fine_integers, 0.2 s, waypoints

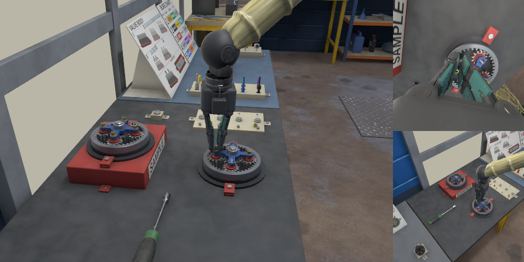R 687 -258 72, 2 1 -100, -93 -38 -2, 9. Base. Camera 456 475 509, 32 -82 -47, -93 -36 0
68745,-25775,7217,-25933,17440,-156,942,0,0,0

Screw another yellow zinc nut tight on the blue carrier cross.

68033,-25808,7185,-21180,23050,-76,9,-6,3,-3
